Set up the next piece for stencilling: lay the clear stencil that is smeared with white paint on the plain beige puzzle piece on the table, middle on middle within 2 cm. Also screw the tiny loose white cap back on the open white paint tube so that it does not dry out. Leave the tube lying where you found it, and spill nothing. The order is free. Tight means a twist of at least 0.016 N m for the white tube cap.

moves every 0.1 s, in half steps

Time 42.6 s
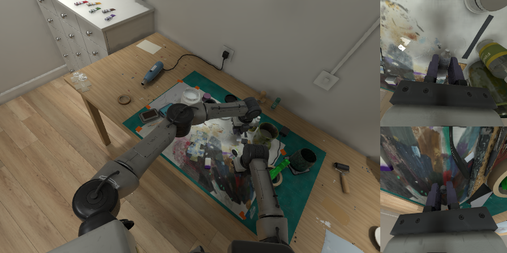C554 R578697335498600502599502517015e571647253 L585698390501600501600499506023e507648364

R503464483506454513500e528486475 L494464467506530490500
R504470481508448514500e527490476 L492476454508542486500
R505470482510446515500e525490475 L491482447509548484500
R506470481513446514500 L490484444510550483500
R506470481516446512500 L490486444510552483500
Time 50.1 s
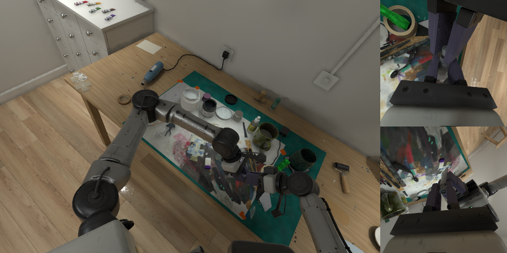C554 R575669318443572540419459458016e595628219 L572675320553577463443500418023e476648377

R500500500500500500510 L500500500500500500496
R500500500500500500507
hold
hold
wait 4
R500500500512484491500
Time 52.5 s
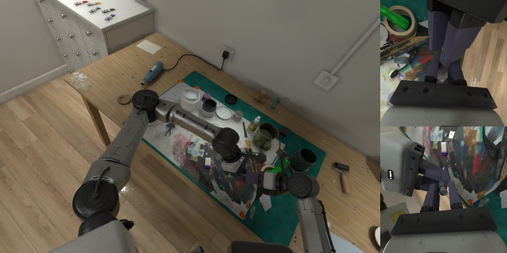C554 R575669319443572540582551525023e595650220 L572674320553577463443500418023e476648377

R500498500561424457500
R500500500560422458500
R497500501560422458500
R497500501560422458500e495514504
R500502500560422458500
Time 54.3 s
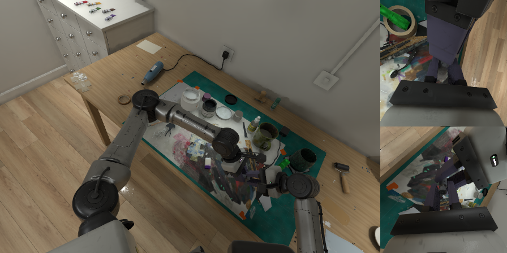C554 R575668318443572540476439576019e593658222 L572675320553577463443500418023e476647377

R500500500500500500497
hold
R500500500500500500497
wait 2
R500500500488518509496
R500500500462548527508
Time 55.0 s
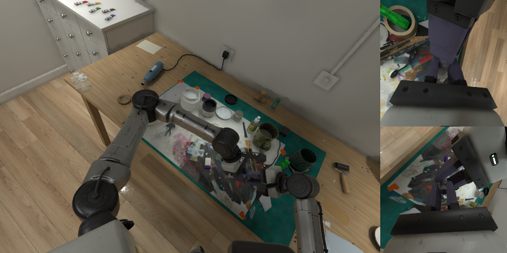C554 R575668318443572540482442579015e593658222 L572675320553577463443500418023e476647377

R500500500444570537500
R499500502440576542500e505484496
R499500502440576542500
R502500501440578542500
R502500501440578542500e505484496
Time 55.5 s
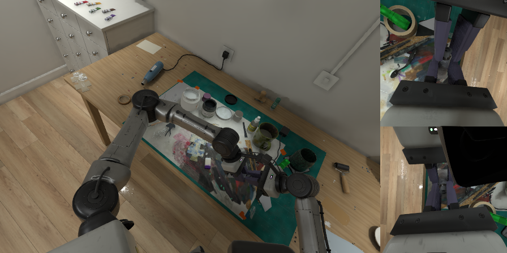C554 R575669319443572540555498583016e594655221 L572675321553577463443500418023e476647377

R500500500440578542500
R500500500440578542500e506480494
R500500500440578542500
R500500500440578542500
R502500501440578542500e504478498
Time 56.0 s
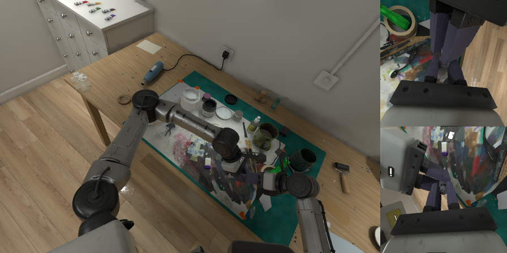C554 R575669318443572540581557512016e595650220 L572675321553577463443500418023e476648377

R502500501439576543500
R502500501440578542500e504472498
R500500500440578542500
R500498500440578542500
R500500500440576542500
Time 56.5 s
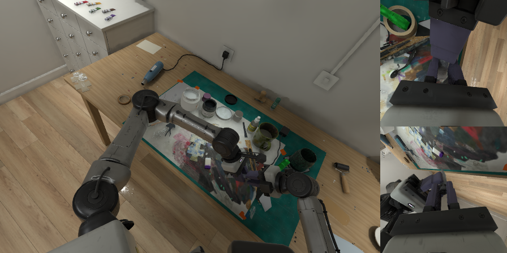C554 R575669318443572540531563429016e596643219 L572675320553577463443500418023e476648377

R500500500440578542500e501470498 Le500498500
R500500500439578543500
R500498500440578542500
R500498500440578542500e499468497
R500500500440578542500
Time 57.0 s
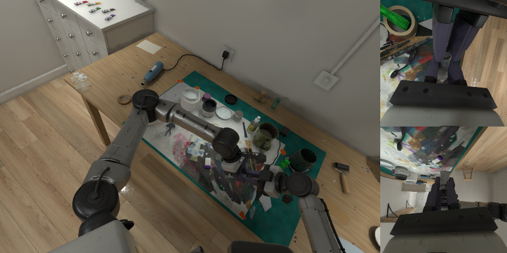C554 R575669319443572540452510413016e596636218 L572674320553577463442500418023e476647377

R500500500440576542500
R500500500440576542508e495464502
R500500500453560533500
R500500500477530517500
hold
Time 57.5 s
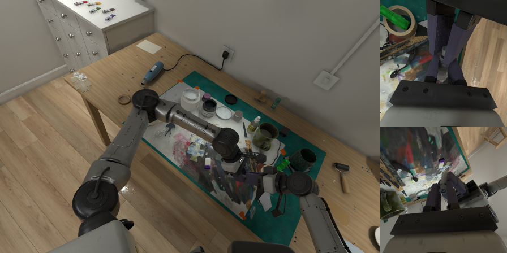C554 R575669319443572540419459458016e595629219 L572675320552577463442500418023e476647377

R500498500
hold
hold
hold
R500500500500500500512
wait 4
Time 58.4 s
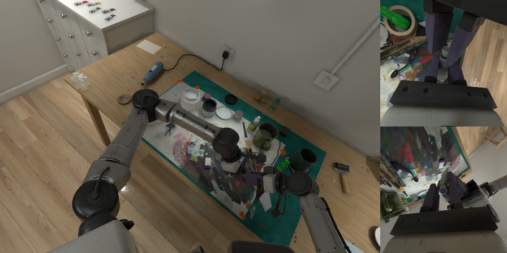C554 R575669319443572540419459458028e595629219 L572675320553577463443500418023e476647377

hold
R504496498
R508490493
R519478488 L500500500500498500500
R529464482 L501500503
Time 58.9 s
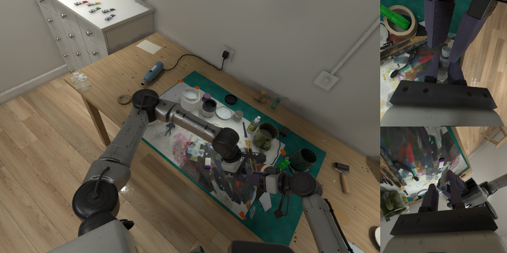C554 R577666317443572540419459458028e596628217 L572675321553577463443500418023e476647377

R540450474 L504504514498490503500
R548440468 L507508529495476509500
R549438466 L510512543492464514500
R543446469 L511514554491454516500
R530462480e500478488 L512516560490450517500
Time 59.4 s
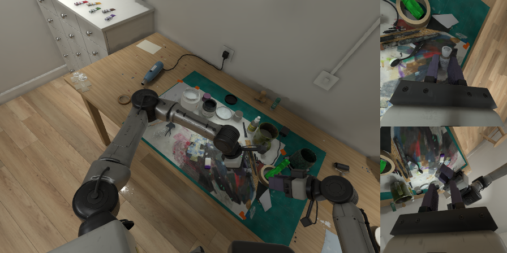C554 R589651309443572540419459458028e597622211 L574677329554580473466491406023e475647377

R515482490 L513516562490448517500
R504494498 L511516561490448517500
L509516561490448517500
R500500500 L512516560490448517500
L512516560490448517500
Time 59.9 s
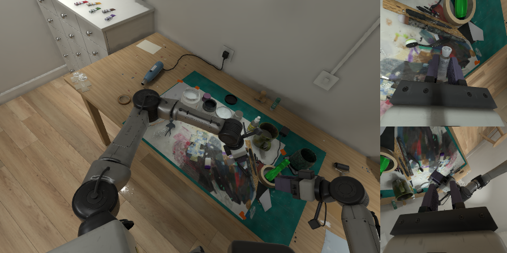C554 R591649308443572540419459458028e597620210 L577682346549587490517480404023e477647377

L510514559490448517500
L509514561490448517500e524490495
L509516561490450517500
L510516559490450517500
L509516558490448517500
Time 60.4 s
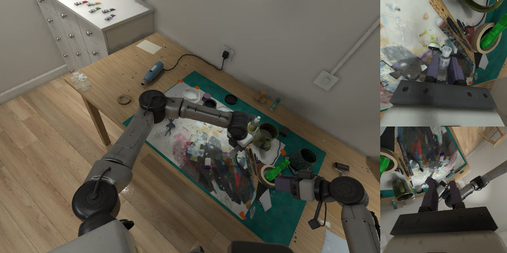C554 R591649308443572540419459458028e597620210 L580686362535594502563478425023e483646375

L509516558490448517500
L509516558490448517500
L510516556489448519500
L510516556489450519500
L510514556492450518500e549496479
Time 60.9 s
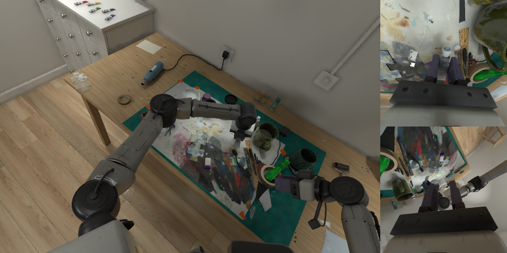C554 R591649308443572540419459458028e597620210 L583690378516599504593486467023e494646371

L508516555493450517500e550494478
L509516553491452516500
L508526543492460514500
L505540528497472510500
L503550515499484506500
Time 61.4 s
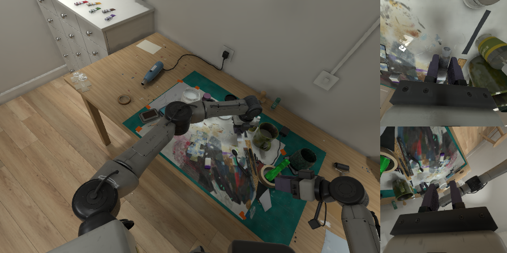C554 R591649308443572540419459458028e597620210 L585696390502600501600498504023e507648364

L501554507
L499546502
L500534500
L500522500
L502512501
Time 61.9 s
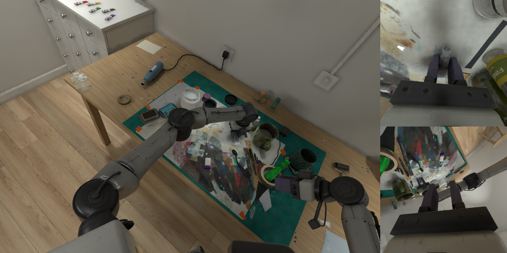C554 R591649308443572540419459458028e597620210 L585708391500600500600500509023e509653362

L502506501
hold
hold
L498500499500500500513
hold
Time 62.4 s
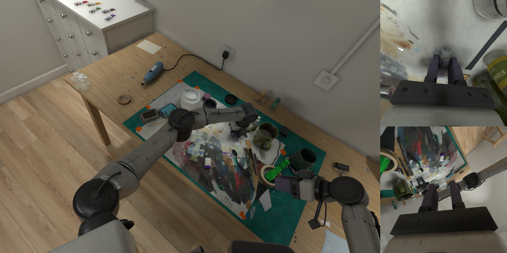C554 R591649308443572540419459458028e597620210 L585709391500600501600500509023e509654362

hold
hold
hold
hold
L500498500
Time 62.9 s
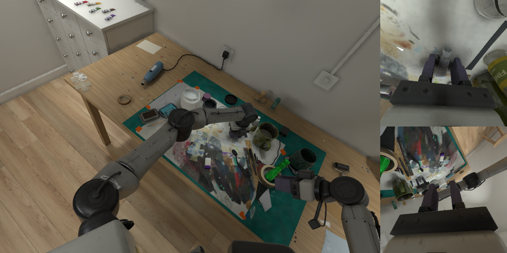C554 R591649308443572540419459458028e597620210 L585709391500600500600500509036e509654362

L500486500
L500468500
L502442501
L502420501e494456506
L500408500e496450507
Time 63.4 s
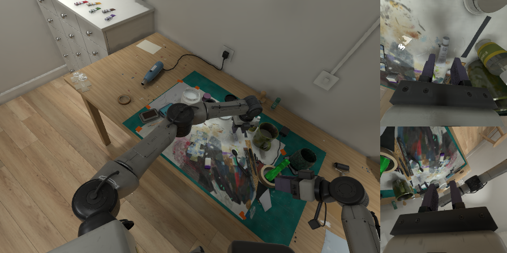C554 R591649308443572540419459458028e597620210 L585697391500600500600500509036e508648363

L499412502e498454503
L500434500
L500456500
L501480498
L500494500
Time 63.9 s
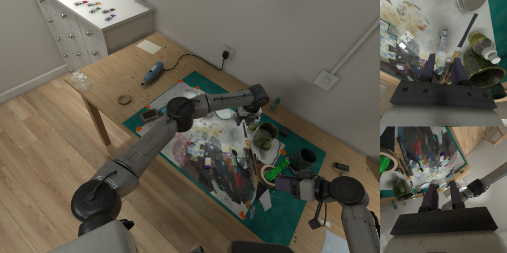C554 R591649308443572540419459458028e597620210 L585681391500600500600500509036e508640363

hold
hold
hold
hold
hold
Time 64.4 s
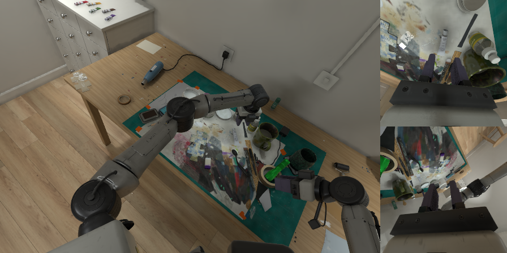C554 R591649308443572540419459458028e597620210 L585681391500600500600500509036e508640363

hold
hold
hold
hold
hold
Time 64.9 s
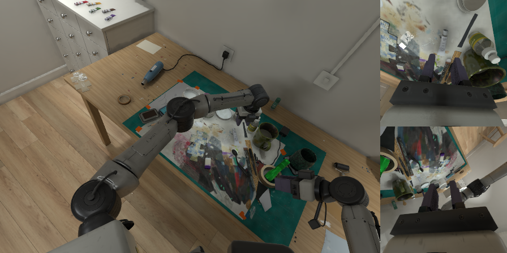C554 R591649308443572540419459458028e597620210 L585681391500600500600500509036e508640363

done
